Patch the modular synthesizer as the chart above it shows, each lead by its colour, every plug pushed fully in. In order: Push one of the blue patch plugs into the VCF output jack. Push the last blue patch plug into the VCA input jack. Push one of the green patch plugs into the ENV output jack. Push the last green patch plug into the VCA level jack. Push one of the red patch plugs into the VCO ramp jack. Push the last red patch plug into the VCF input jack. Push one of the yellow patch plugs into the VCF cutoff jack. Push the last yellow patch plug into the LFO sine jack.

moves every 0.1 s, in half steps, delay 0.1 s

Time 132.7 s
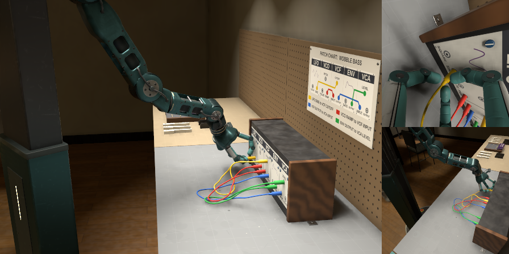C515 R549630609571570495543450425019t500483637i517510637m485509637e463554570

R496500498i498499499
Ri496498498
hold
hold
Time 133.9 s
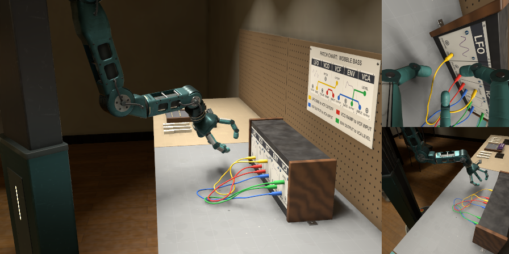C515 R530613607573568499544451424060t500462645i533519645m467519645e440563559

R440428493498502504500
R448434496496502502500
R464446496496504502500
R478458497496504502500t500499500
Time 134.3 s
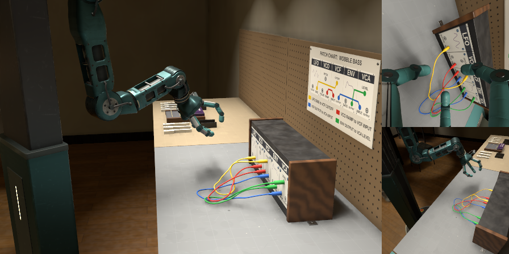C515 R516598606572569498545451425062t500461646i535520646m466520646e432564554

R490478500498504502500
hold
hold
hold
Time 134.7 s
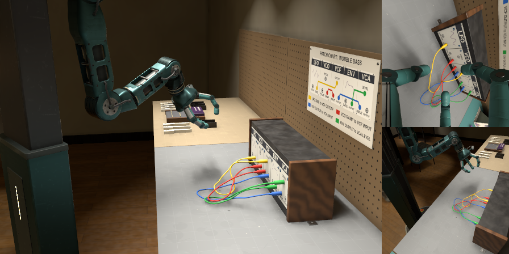C515 R513592605571570495544450425063t500461646i535520646m466520646e432564554

R500498500
hold
hold
hold
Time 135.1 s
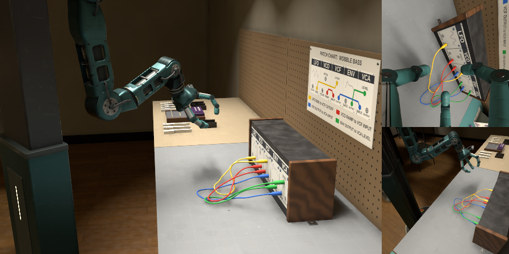C515 R513592605571570495543450425063t500460646i535520646m466520646e432564555

hold
hold
hold
hold
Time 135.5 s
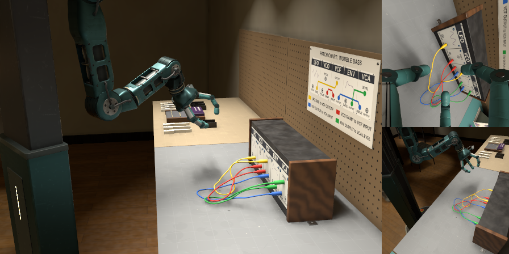C515 R513592605571570495543450425063t500460646i535520646m466520646e432564555

hold
hold
hold
hold
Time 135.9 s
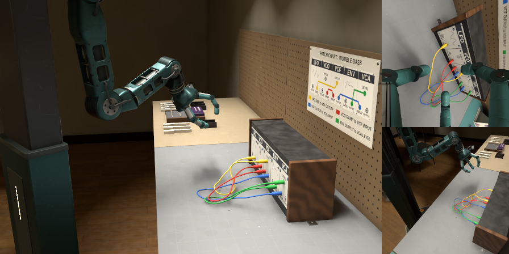C515 R513592605571570495543450425063t500460646i535520646m466520646e432564555

done
